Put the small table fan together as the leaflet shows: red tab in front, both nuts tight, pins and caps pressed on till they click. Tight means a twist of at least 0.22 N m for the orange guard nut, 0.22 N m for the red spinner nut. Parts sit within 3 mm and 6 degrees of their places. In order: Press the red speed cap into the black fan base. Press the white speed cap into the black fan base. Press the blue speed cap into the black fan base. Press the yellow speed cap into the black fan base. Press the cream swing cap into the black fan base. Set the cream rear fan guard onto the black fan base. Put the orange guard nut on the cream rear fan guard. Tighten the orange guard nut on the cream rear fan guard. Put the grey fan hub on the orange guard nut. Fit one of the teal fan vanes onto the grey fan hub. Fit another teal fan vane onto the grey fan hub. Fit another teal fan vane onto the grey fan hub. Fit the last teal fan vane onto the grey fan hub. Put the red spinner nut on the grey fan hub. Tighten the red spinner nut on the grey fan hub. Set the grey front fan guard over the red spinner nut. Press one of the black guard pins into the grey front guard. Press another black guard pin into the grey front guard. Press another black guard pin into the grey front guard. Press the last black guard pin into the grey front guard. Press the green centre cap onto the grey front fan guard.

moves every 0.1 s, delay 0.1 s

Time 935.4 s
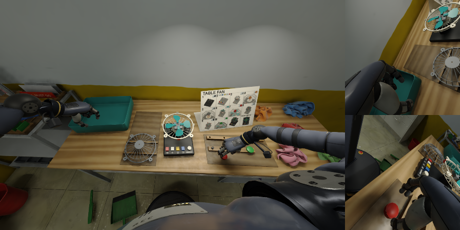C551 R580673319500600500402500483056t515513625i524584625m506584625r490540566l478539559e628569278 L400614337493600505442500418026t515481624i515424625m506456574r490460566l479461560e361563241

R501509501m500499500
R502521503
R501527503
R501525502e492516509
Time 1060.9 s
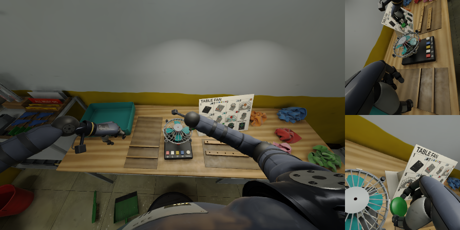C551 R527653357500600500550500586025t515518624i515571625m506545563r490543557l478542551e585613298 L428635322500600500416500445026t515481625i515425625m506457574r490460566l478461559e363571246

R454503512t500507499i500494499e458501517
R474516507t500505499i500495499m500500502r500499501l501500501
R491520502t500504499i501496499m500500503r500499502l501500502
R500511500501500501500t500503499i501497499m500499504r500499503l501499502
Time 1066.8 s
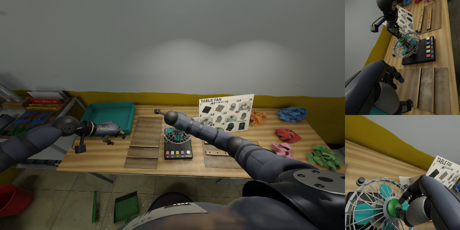C551 R508658363501600500550499587003t515534624i516559625m507543574r491540566l479539559e566616304 L428635322500600500416500445026t515481625i515425625m506457574r490460566l478461559e363571246

R500500499
R500502500
R500505500
R500506500
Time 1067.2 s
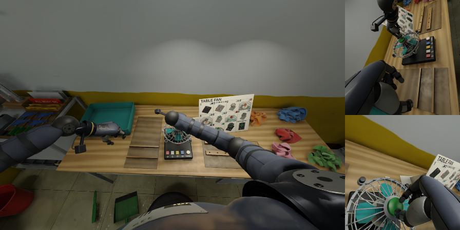C551 R507659362500600500550500587005t515532624i516561625m507544574r491540566l479539560e567617303 L428635322500600500416500445026t515481625i515425625m506457574r490460566l478461559e363571247

R500507500
R500507500
R500509499i500501501
R500511499i500502501e502500500
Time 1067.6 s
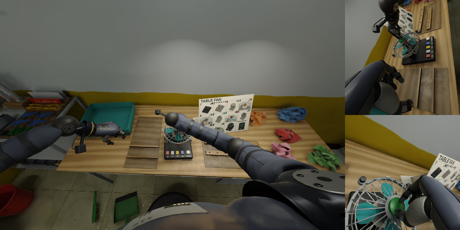C551 R507661363500600501550499587005t515532624i516560625m507544574r491540566l479539560e566617303 L428635322500600500416500445026t515481625i515425625m506457574r490460566l478461559e363571247

R500512499
R500514499
hold
R500515499i499504501
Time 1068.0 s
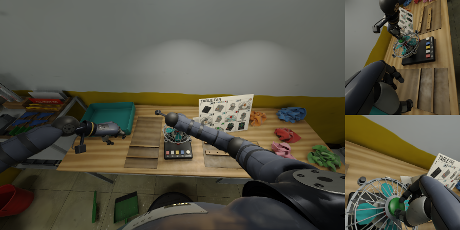C551 R507661364500600502550498587005t515531624i516560625m507544574r491540566l479539560e567617304 L428635322500600501416500445026t515481625i515425625m506457574r490460566l478461559e363571248

hold
Rt500501501
Rt501501501i499504502
R500513499t501501500
R500507500t500495500i499508501
R500499500t500484500i499518501
R501492500t500477500i500524500
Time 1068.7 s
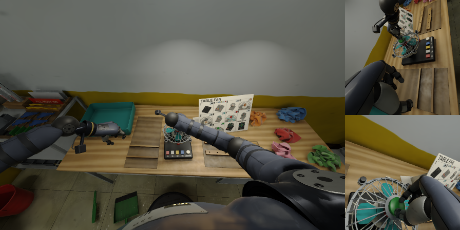C551 R507660363500600502550499587005t515532625i515561625m507544574r491540566l479539560e567617304 L428635322500600500416500445026t515481625i515425625m506457574r490460566l478461559e363571248

R501484500t500480500i500520500
R501474499i500510499
R502466497
R507458491e509490508
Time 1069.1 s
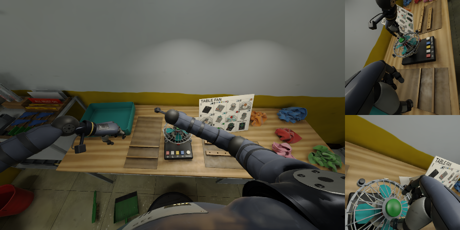C551 R507652362500600500550500587041t515509625i515585626m507544574r491540566l479539560e567615305 L428635322500600500416500445026t515481625i515425625m506457574r490460566l478461559e363571247

R513455486e514489507
R516464482
R516476481e518490503
R511488487e514491504
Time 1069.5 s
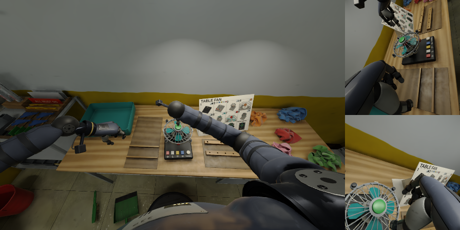C551 R513636356500600500549500587042t515508625i515586625m507544574r491540566l479539560e574611307 L428635322500600500416500445026t515481625i515425625m506457574r490460566l478461559e363571246

Re506495503
hold
hold
hold
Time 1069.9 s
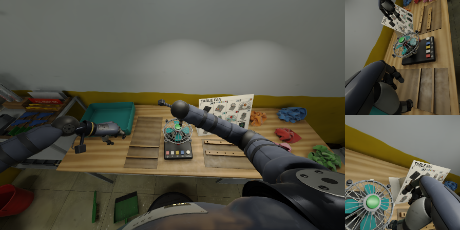C551 R514634354500600500550500587042t515508625i515586625m507544574r491540566l479539560e575609308 L428635322500600500416500445026t515481625i515425625m506457574r490460566l478461559e363571247

hold
R500501499
R500501499
hold
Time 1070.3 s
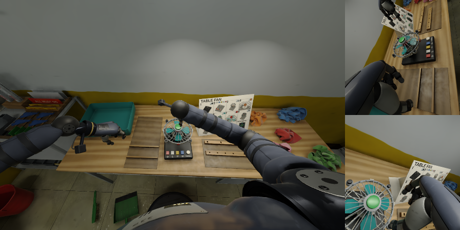C551 R514634354500600500550500587042t515508625i515586625m507544574r491540566l479539560e575609308 L428635322500600500416500445026t515481625i515425625m506457574r490460566l478461559e363571247

hold
hold
hold
hold
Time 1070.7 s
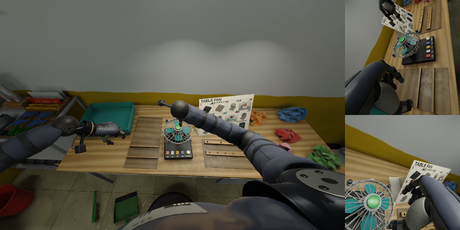C551 R514634354500600500550500587042t515508625i515586625m507544574r491540566l479539560e576609307 L428635322500600500416500445026t515481625i515425625m506457574r490460566l478461559e363571246

hold
hold
hold
hold
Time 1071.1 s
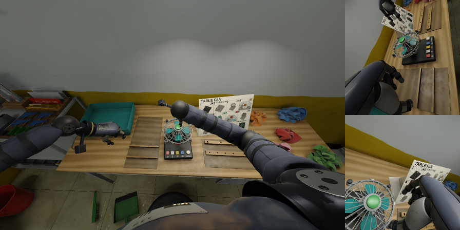C551 R514634354500600500550500587042t515508625i515586625m507544574r491540566l479539560e575609308 L428635322500600500416500445026t515481625i515425625m506457574r490460566l478461559e363571247

hold
hold
hold
hold
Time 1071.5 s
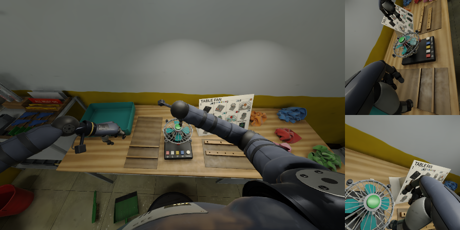C551 R514634354500600500550500587042t515508625i515586625m507544574r491540566l479539560e575609308 L428635322500600500416500445026t515481625i515425625m506457574r490460566l478461559e363571246

done
